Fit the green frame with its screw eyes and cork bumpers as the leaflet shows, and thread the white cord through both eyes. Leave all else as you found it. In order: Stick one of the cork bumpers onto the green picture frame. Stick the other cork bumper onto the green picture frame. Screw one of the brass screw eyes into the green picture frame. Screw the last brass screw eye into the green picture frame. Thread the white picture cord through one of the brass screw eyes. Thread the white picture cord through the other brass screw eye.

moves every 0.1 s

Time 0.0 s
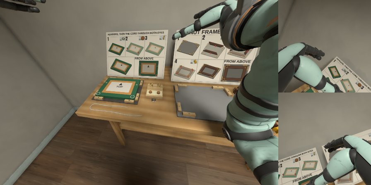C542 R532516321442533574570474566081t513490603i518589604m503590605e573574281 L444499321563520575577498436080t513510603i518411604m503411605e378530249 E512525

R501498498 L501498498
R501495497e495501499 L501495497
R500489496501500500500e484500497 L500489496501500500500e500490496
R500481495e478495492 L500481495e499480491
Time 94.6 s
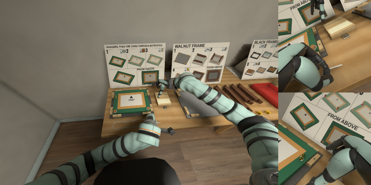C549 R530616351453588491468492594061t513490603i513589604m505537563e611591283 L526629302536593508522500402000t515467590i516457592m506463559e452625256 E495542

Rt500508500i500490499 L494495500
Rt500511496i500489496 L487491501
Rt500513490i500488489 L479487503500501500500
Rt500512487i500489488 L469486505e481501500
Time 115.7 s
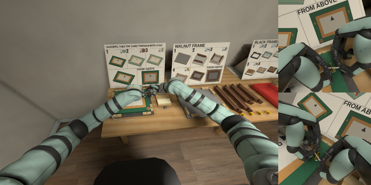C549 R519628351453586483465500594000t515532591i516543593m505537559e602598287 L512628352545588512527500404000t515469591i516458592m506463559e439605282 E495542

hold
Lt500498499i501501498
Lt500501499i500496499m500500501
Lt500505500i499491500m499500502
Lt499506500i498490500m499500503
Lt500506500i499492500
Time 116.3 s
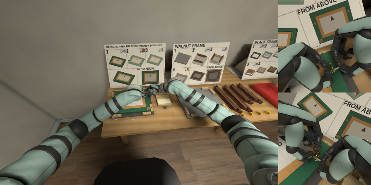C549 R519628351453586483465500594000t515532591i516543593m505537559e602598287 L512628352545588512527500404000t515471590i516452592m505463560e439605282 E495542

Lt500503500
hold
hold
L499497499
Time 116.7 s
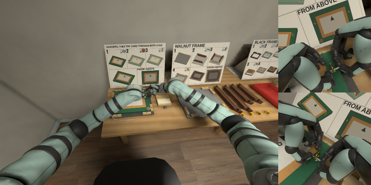C549 R519628351453586483465500594000t515532591i516543593m505537559e602598287 L512628352545588512527500404007t515475590i515446591m505463562e439605282 E495542

R501498499 L499495498
R504498499 L497491498
R508498500 L495487498
R513497500 L490484496501501501500
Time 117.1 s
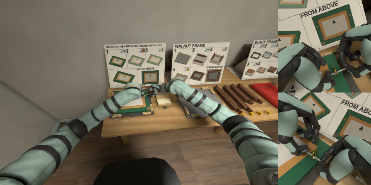C549 R522628352453586482465500594000t515532591i516543593m505537559e603597286 L511624351545588513527500404007t515475590i515446591m505463562e438605282 E495542

R517497501 L481482494501502501500
R520497501 L470482490502503501500
R524498502 L460484487503505502500e461499491
R525499502 L453487484503506503500e454497487
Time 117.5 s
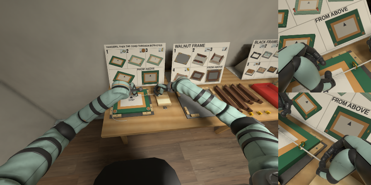C549 R531628353453586483465500594000t515532591i516543593m505537559e608595283 L497617347543589514521505402007t515475590i515446591m505463562e426605279 E495542

R526500502 L451487483503506503500e453496483
R526502502 L450487483503506503500e452494480
R522502502 L449488483503506503500e452490477
R518502501 L449488483503507503500
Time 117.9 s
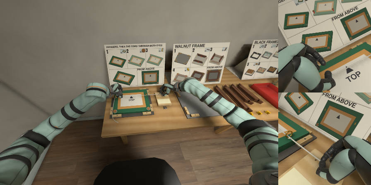C549 R542629355453586483465500594000t515532591i516543593m505537559e613593280 L475612339540590515512510401007t515475590i515446591m505463562e406603270 E495542

R513502501 L449488483503507502500
R508502500 L452488484503506502500
R505501499 L457489485503505503500
R503500499 L467491488502504502500
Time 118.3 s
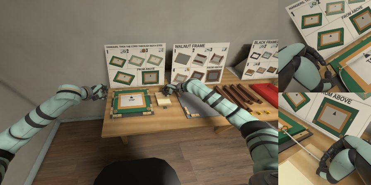C549 R546630355453586483465500594000t515532591i516543593m505537559e614593279 L456608333538591516503516401007t515475590i515446591m505463562e388595256 E495542

L478494492501503501500
L488496496
hold
hold
hold
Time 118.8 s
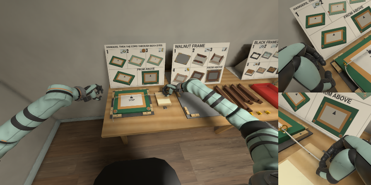C549 R546631355453586483465500594000t515532591i516543593m505537559e614593279 L451607331538591515501516401007t515475590i515446591m505463562e384592251 E495542

hold
Rt500502498i500499498
Rt499495500i499506499m500500501
Rt499488499i498515499m500500502
Rt499486500i498516500
Rm500500502
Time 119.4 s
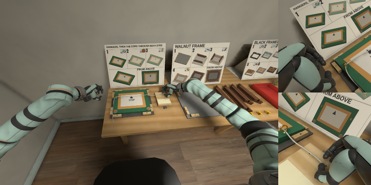C549 R546631355453586483465500594010t514524591i514555592m506536561e614593279 L451607331538591515501516401007t515475590i515446591m505463562e384592251 E495542

Rm500500502
hold
hold
R500497499
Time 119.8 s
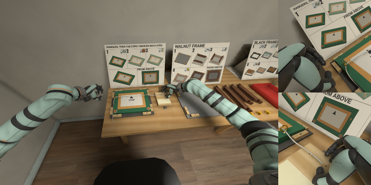C549 R546630355453586483465500594018t513518591i514560592m505536562e614593279 L451607331538591515501516401007t515475590i515446591m505463562e384592251 E495542

R500495499
R500491499
R500486497501501500500
R500480493502504499500
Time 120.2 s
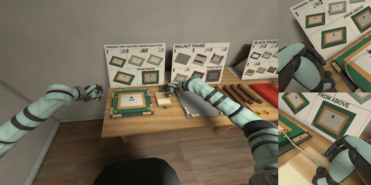C549 R546626355453587484466499594018t513518591i514560592m505536563e615592279 L451607331538591515501516401007t515475590i515446591m505463562e384592251 E495542

R501475488504507498500
R503472482506510497500
R504470476507512495500
R503471474508513495500
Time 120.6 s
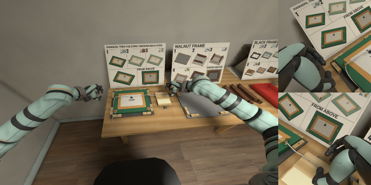C549 R548614347457590500482491598018t513518591i514560592m505536563e623585273 L451607331538591515501516401007t515475590i515446591m505463562e384592251 E495542

R502473477508513497500
R501479482505510498500
R501487488503506498500
R501493494502503499500
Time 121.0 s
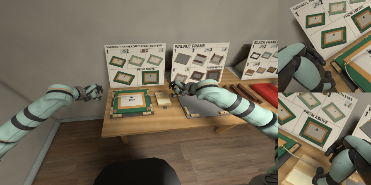C549 R549607341461591513494484599018t513518591i514560592m505536563e627582269 L451607332538591515501516401007t515475590i515446591m505463562e384592252 E495542

R500496497
R500498498
hold
hold
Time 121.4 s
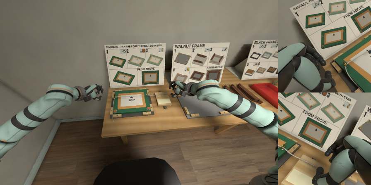C549 R549607341461591513495484599018t513518591i514560592m505536563e627582269 L451607332538591515501516401007t515475590i515446591m505463562e384592252 E495542

hold
hold
R500499499
hold
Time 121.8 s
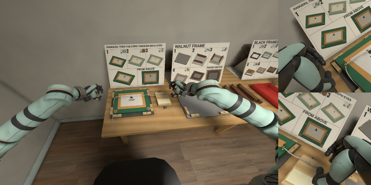C549 R549607341461591513495484599018t513518591i514560592m505536563e627582269 L451607332538591515501516401007t515475590i515446591m505463562e384592252 E495542

hold
R500499499
done
